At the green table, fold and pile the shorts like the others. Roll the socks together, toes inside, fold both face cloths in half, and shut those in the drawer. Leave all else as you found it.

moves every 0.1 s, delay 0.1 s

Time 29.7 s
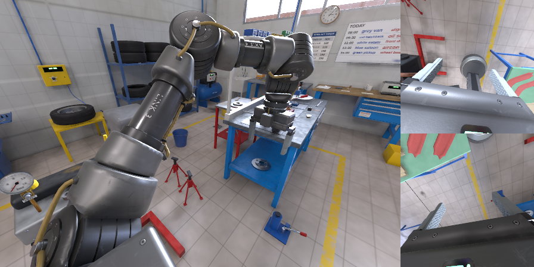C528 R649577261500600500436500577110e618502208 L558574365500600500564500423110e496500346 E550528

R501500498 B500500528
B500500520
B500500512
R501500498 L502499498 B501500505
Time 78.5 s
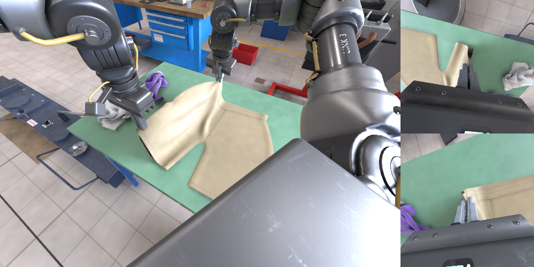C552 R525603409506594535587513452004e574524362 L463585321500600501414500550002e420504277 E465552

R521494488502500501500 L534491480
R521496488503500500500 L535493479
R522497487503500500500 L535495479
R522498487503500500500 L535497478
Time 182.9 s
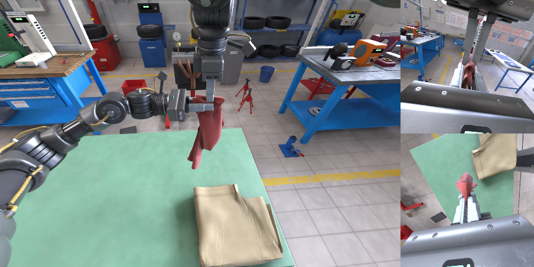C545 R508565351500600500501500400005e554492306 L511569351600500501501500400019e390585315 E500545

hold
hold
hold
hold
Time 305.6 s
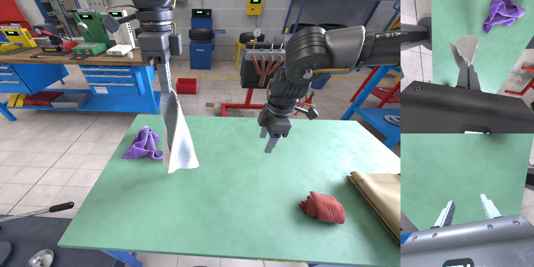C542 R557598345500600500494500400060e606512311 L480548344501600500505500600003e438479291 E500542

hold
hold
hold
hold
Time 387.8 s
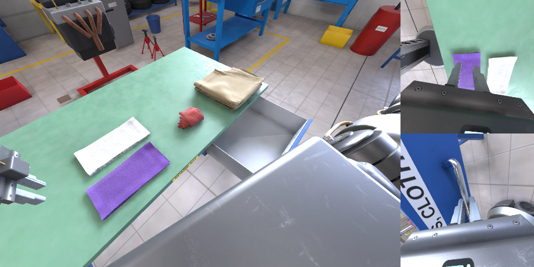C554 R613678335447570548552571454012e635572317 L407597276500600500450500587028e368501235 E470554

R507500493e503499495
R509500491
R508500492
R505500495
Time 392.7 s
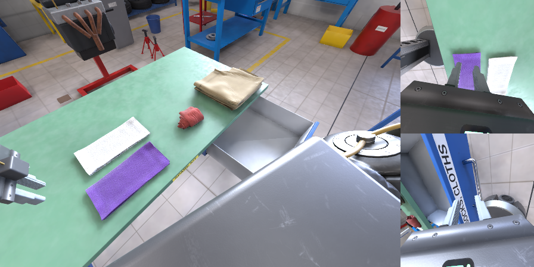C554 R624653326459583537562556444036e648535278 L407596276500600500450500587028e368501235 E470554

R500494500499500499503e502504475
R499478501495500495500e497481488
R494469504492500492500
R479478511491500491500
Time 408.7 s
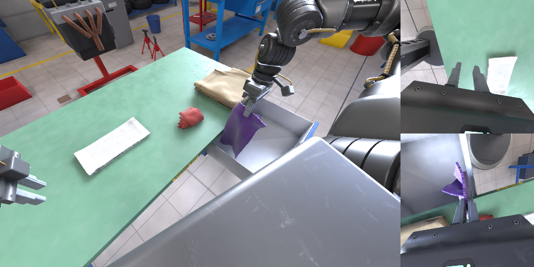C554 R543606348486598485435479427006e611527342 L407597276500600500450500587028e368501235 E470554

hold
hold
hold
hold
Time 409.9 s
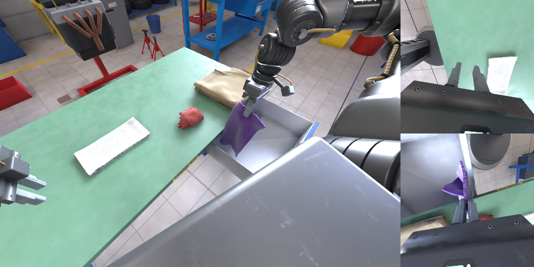C554 R543606348486598485435479427006e611527342 L407597276500600500450500587028e368501235 E470554

hold
hold
hold
hold
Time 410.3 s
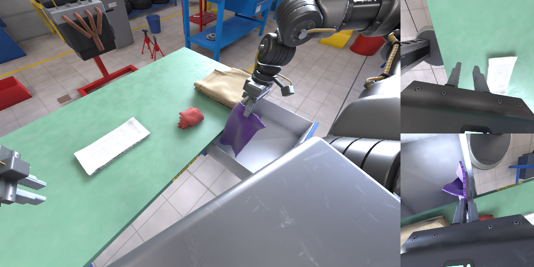C554 R543606348486598485435479427006e611527342 L407597276500600500450500587028e368501235 E470554

hold
R497506496500500499500
R493513493501500499500
R491516491502500499500
R492516492502500499500
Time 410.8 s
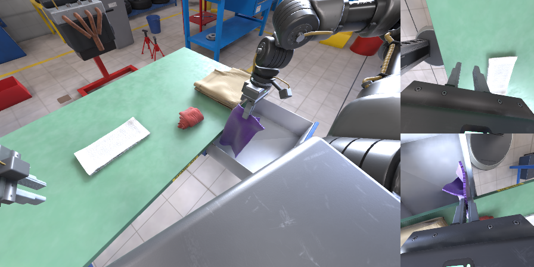C554 R542610347487598486434481427006e608527345 L407597276500600500450500587028e368501235 E470554

R498517497501500499500
R504517503e500516504
R507518507
R508518508
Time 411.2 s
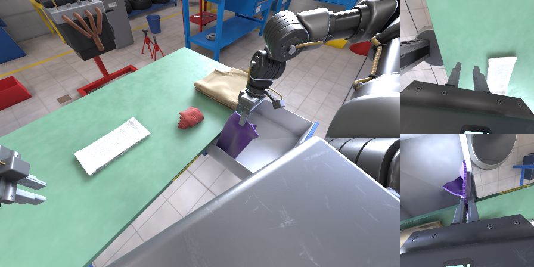C554 R542616346489598487434483427006e608532347 L407597276500600500450500587028e368501235 E470554

R509518511499500501500
R512518514
R514518516499500502500
R516519516498500502500e511519495
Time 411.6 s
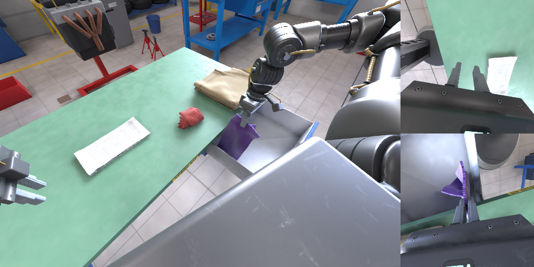C554 R546624351488598486434481427006e611538346 L407597276500600500450500587028e368501235 E470554

R518522518498500502500
R520526521498501501500
R520528522499501501500e505517498
R519528522499500502500e505518498
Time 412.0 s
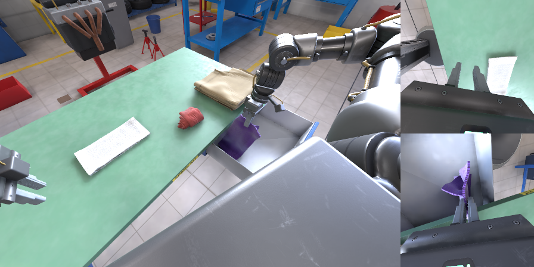C554 R553634359485597483434477428006e614545345 L407597276500600500450500587028e368501235 E470554

R520530522499500502500e501518500
R521532522498500502500e499516503
R520533522498500502500
R519532522
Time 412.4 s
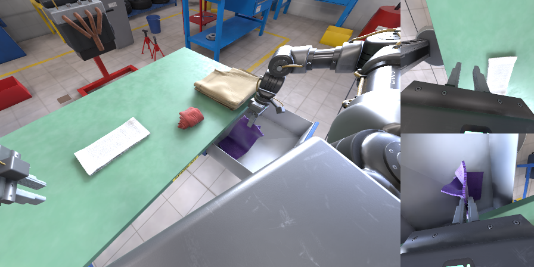C554 R561647368482596480435473428006e613552346 L407597276500600500450500587028e368502235 E470554

R517527520499500501500
R515523516499500501500e492514504
R514521514499500501500
R513521514499500501500
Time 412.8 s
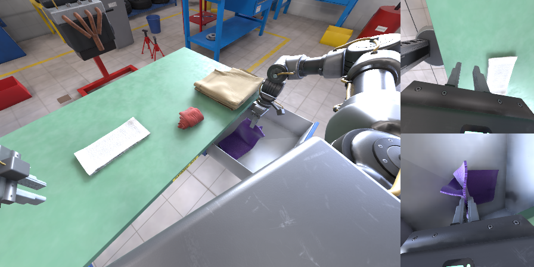C554 R568657375481596478436471429006e610556348 L407597276500600500450500587028e368501235 E470554

R513521515499500501500
R513521515499500501490
R513519515
R514518515499500502500
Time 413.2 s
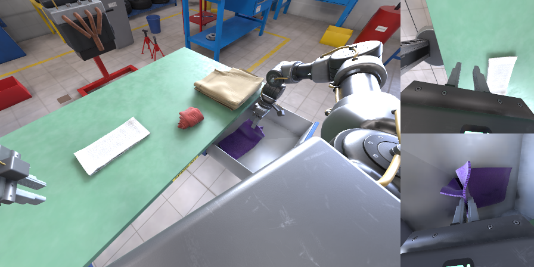C554 R574667382480595476437469429006e603562352 L407597276500600500450500587028e368501235 E470554

R514517515
R513516514498501502500
R508510509
hold
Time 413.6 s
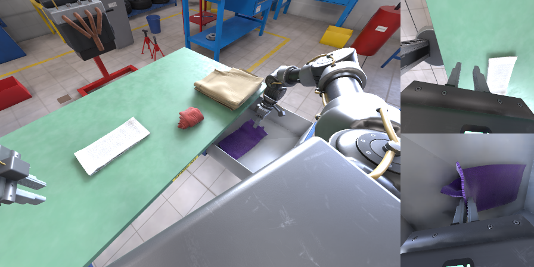C554 R579674388477594474437466430005e596569355 L407597276500600500450500587028e368501235 E470554

R500500500
hold
hold
hold
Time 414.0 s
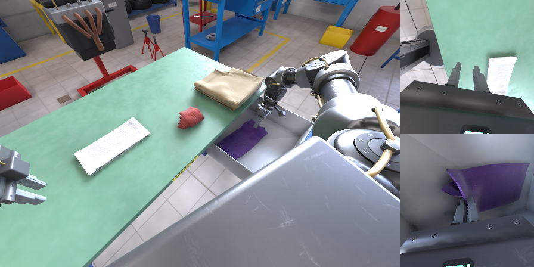C554 R580674389477594475437466430005e596569355 L407597276500600500450500587028e368501235 E470554

hold
hold
hold
hold
R502506503499500501500
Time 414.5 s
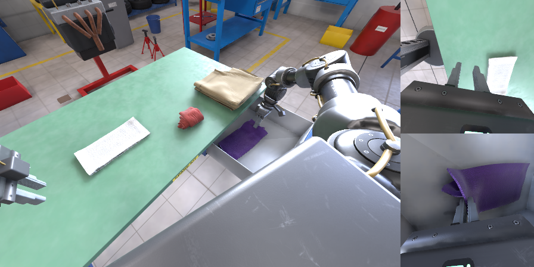C554 R580674389477594475437466430005e596569355 L407597276500600500450500587028e368501235 E470554

R504512505
R504516507498500502500
R504515507498500502510
R503509505499500501506
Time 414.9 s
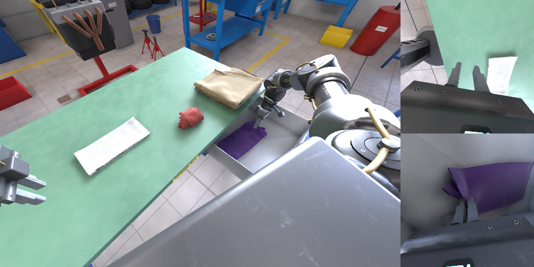C554 R581679391475593473438463431005e588576356 L407597276500600500450500587028e368501235 E470554

R502502502500500500517
R502499501
R501499501500500500523
R501500502
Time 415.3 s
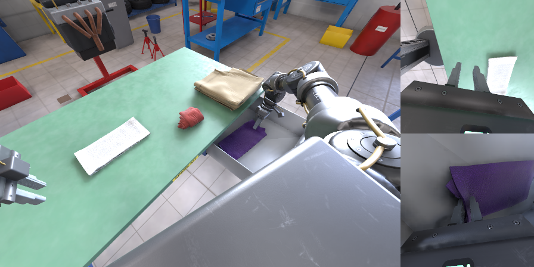C554 R582680392475593472438463431028e587578357 L407597276500600500450500587028e368501235 E470554

R501499502
R503495503501500499500
R505490505503500498506
R505487505504500497500
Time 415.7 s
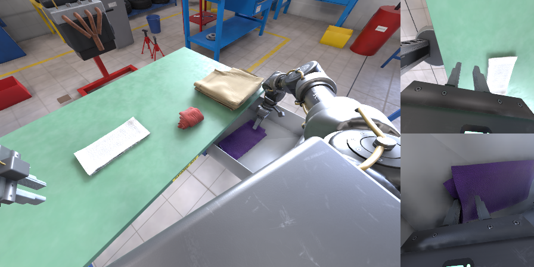C554 R583679393476593473437464431040e588576357 L407597276500600500450500587028e368501235 E470554

R505486504504500496500
R502479501504498496500
R499471496505497497504
R497465493505496497500
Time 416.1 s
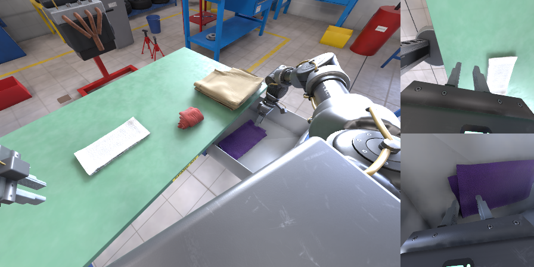C554 R584672394481596479437472428045e596566355 L407597276500600500450500587028e368501235 E470554

R498464492505496496500
R497466492505496496500
R496467491505496497500
R489469484505493497500
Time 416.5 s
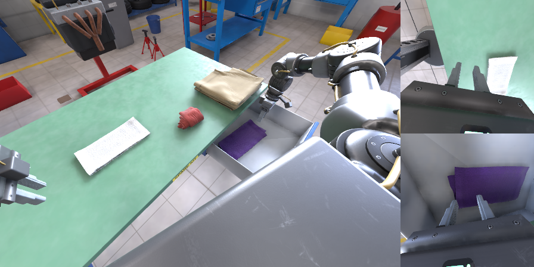C554 R583657391487598486440481422044e608556349 L407597276500600500450500587028e368501235 E470554

R482470476504490498500
R477471472504488498500
R477472471504488498500
R476472472504487498500
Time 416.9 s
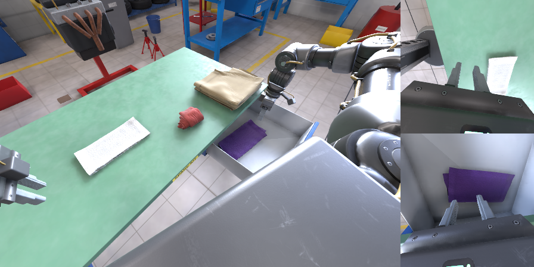C554 R577646383492599491449488415044e614552344 L407597276500600500450500587028e368501235 E470554

R478474473503488498500e506489495
R486484483502493499500
R495494493
hold
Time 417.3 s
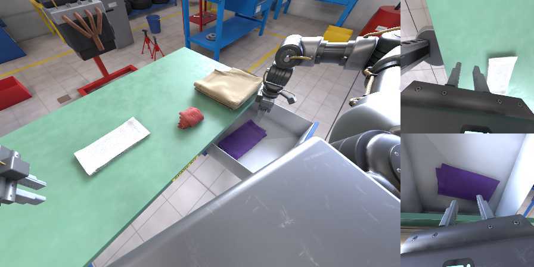C554 R569636373496600496462495407044e618548342 L407597276500600500450500587028e368501235 E470554

R500501501499500500500
hold
hold
hold
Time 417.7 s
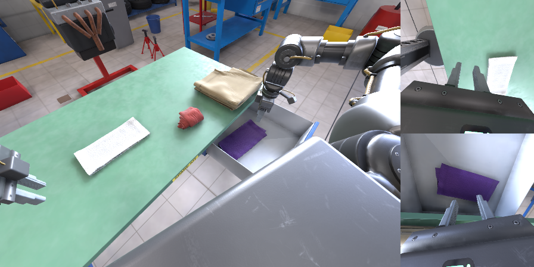C554 R569636373496600495462494408044e617548342 L407597276500600500450500587028e368501235 E470554

hold
R507505501501493500500
R513511503502485500500
R517514504503482500500
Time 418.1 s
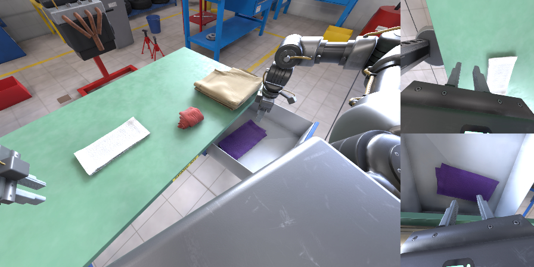C554 R570638373496600496469494405044e618549341 L407597276500600500450500587028e368501235 E470554

R517514505504482500497
R516513504504482500500
R516513504503482500497
R516513504503482500500
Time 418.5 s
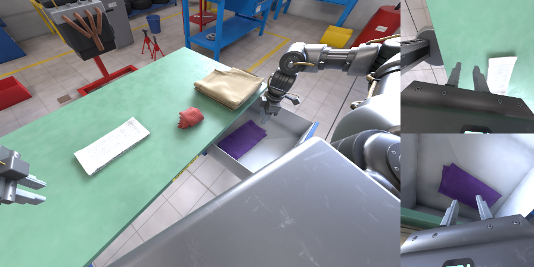C554 R577644375497600499494499400041e621551338 L407597276500600500450500587028e368501235 E470554

R516513504503482500500
R516513504504482499500
R516513504504482500497
R516514504503482500500
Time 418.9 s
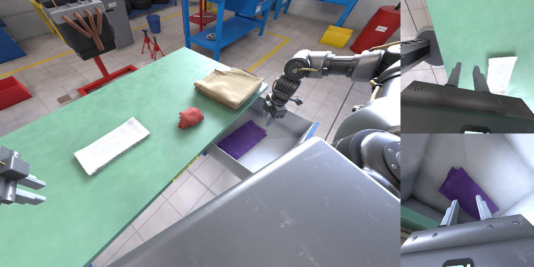C554 R584649377497600503520504402038e624553335 L407597276500600500450500587028e368501235 E470554

R516515504503483500500
R513522504502485499500
R509529503501488499500
R507533502501489500500
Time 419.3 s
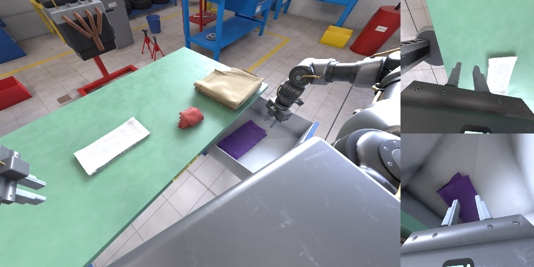C554 R590657379496600505542506410038e624556335 L407597276500600500450500587028e368501235 E470554

R507534501501490500500
R507533502501490499500e492514506
R506531502501490499500e493517505
R504520501e495511504
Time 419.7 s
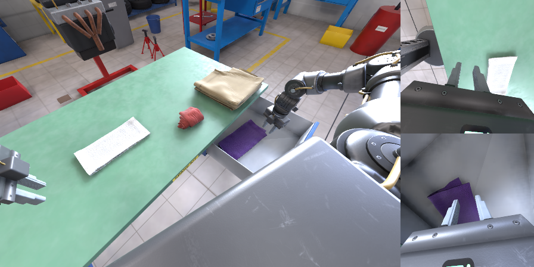C554 R592669379496600505554507416038e622559338 L407597276500600500450500587028e368501235 E470554

R502507500e498503502
Re501500499
R500499499500499500500
hold
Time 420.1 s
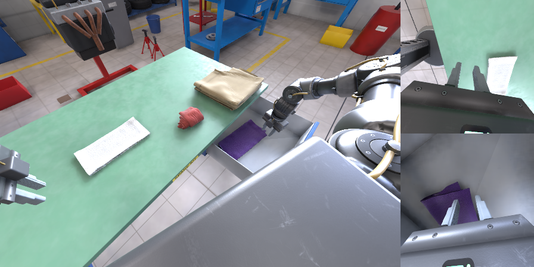C554 R593674380496600506558507419038e621562338 L407596276500600500450500587028e368501235 E470554

hold
R500506500
R500512500
R500515500
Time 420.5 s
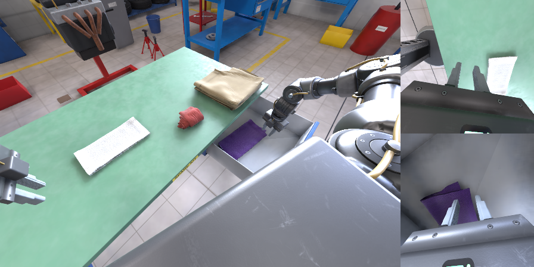C554 R593676380496600506559507419038e620563339 L407596276500600500450500587028e368501235 E470554

R500515501
R500512500
R500509500
R501506500
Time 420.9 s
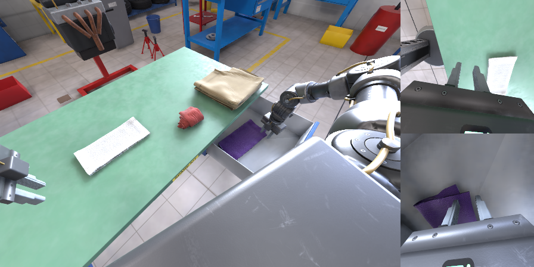C554 R593682380496600505559507419038e617565341 L407596276500600500450500587028e368501235 E470554

R500506500
hold
R500502500
hold
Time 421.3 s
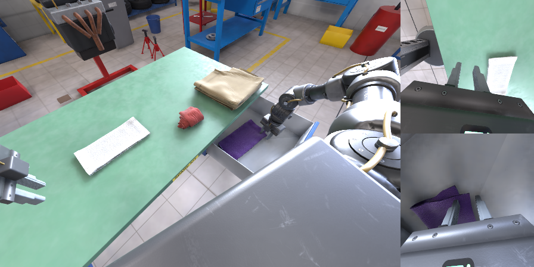C554 R594683380496600506559507419038e617566341 L407596276500600500450500587028e368501235 E470554

hold
hold
R500502500
hold
R500502499
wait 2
R500502500500500500495
R499502501500500500490
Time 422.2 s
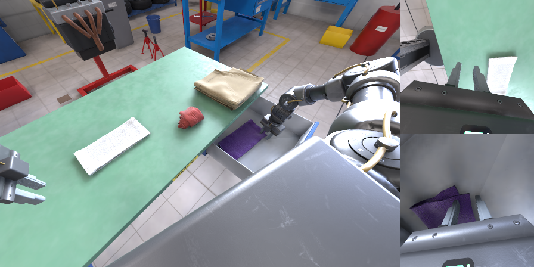C554 R593684380496600506559507419038e617566341 L407596276500600500450500587028e368501235 E470554

hold
R500502501499500500495
hold
R500502501499500500494
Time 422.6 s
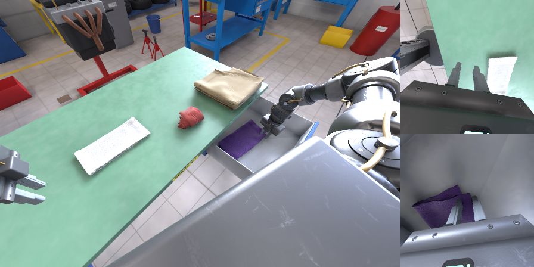C554 R593684380495600506559508419024e617567342 L407596276500600500450500587028e369501235 E470554

R499502501
R499503501500500499490
R498503502500500499490
R498503503499500500494
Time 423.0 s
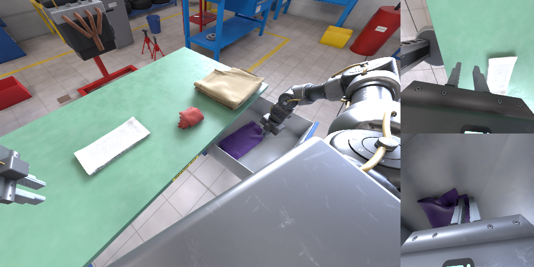C554 R593683381496600506558508419011e616567342 L407596276500600500450500587028e369501235 E470554

R498503503499500500495
R499504501
hold
hold
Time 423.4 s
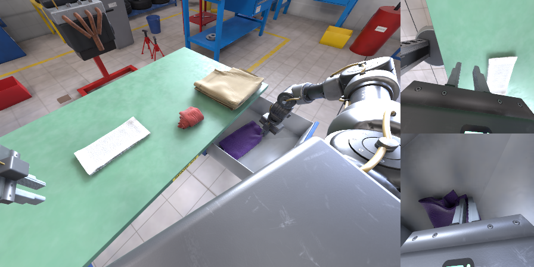C554 R592683382496600506558507419007e616567343 L407596276500600500450500587028e369501235 E470554

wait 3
R501501500501500501500
R502497499502500501500
R502495498502500501500
R502492499502500501500
R504490499503500502500
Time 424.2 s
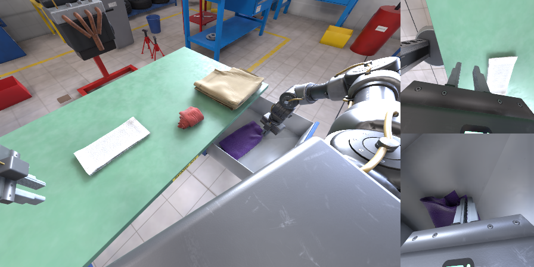C554 R593682381495600508558509419004e618566341 L407596276500600500450500587028e368501235 E470554

R505489499503500503500
R505490499504500503500
R505490500504500503500
R506491499504500503500
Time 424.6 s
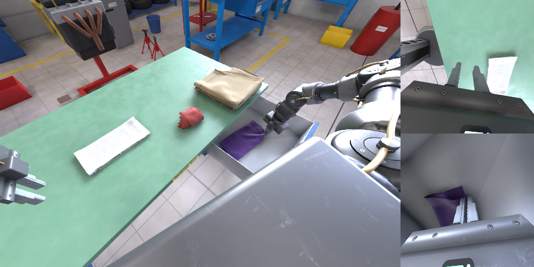C554 R595677381491599513558516420004e624563335 L407596276500600500450500587028e368501235 E470554

R505491499504500503500
R503494499
hold
hold
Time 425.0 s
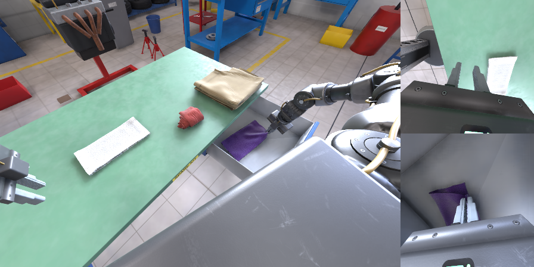C554 R597674380488598517557521421004e627561332 L407596276500600500450500587028e368501235 E470554

R500500501
hold
hold
R501501503503500502500
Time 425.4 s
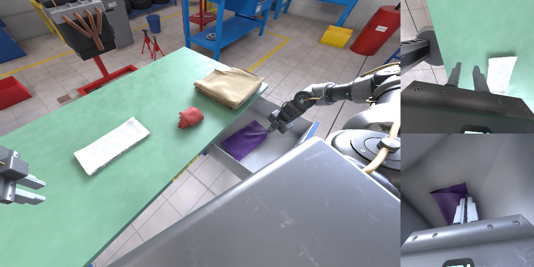C554 R597674381488598517557521421004e627561332 L407596276500600500450500587028e368501235 E470554

R503503507505500504500
R505504508506500504500
R504504508506500504500
R502506508507500505500
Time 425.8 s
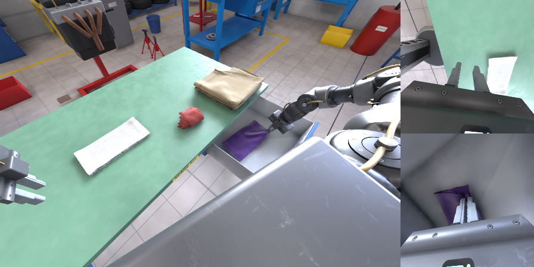C554 R598676384483595524556530423004e628562330 L407596276500600500450500587028e368501235 E470554

R502509507507500506500
R501511506508500506500
R501510506508500505500
R501506503505500503500
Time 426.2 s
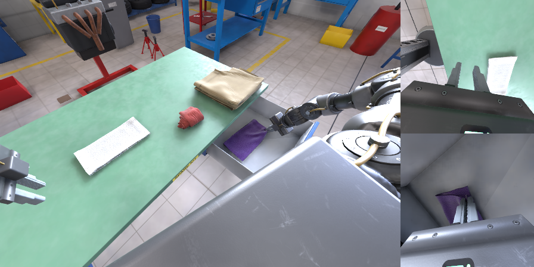C554 R598680387476591534553542426004e628564330 L407596276500600500450500587028e368501235 E470554

R500502501
hold
hold
R500500500500500500506
hold
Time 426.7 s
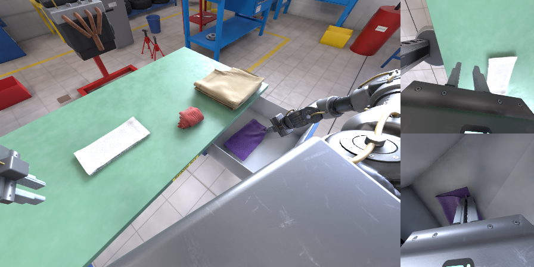C554 R599680387475590535553543427004e628564330 L407596276500600500450500587028e368501235 E470554

R500499500
hold
R500499500501500500497
hold
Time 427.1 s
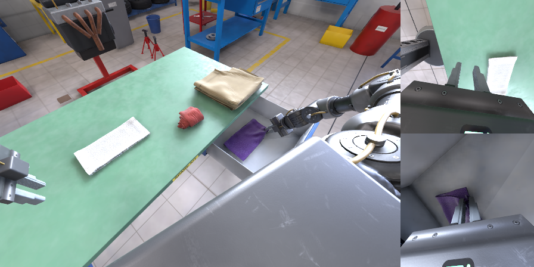C554 R599680387475590536553544427010e628564330 L407596276500600500450500587028e368501235 E470554

R501500499500500500500
hold
R500500500500500500505
hold
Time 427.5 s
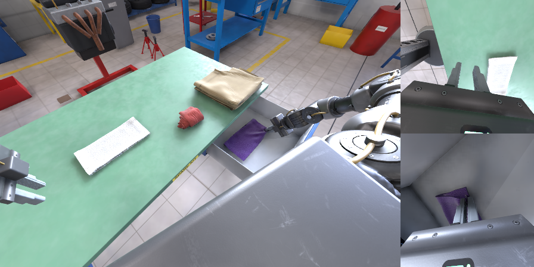C554 R599680387474590536553544427005e628564330 L407596276500600500450500587028e368501235 E470554

hold
hold
R500500500500500500497
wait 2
R500500500500500500509
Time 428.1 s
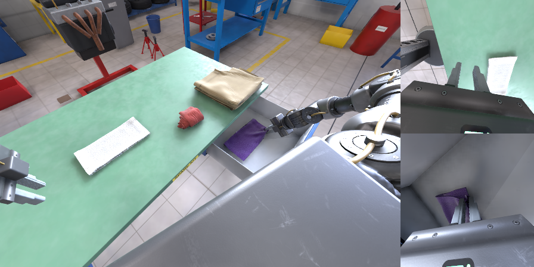C554 R599680387474590536553544427005e628564330 L407596276500600500450500587028e368501235 E470554

hold
hold
R500500500500500500510
hold
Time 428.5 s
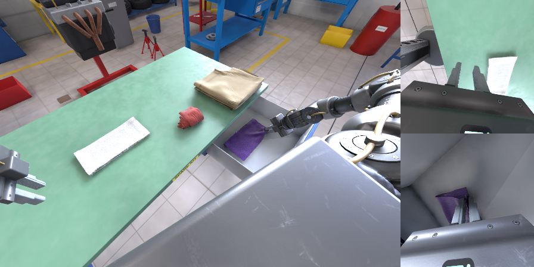C554 R599680387474590536553544427016e628564330 L407596276500600500450500587028e368501235 E470554

R500499499500500500509
hold
R501498499
R503494497498500499500
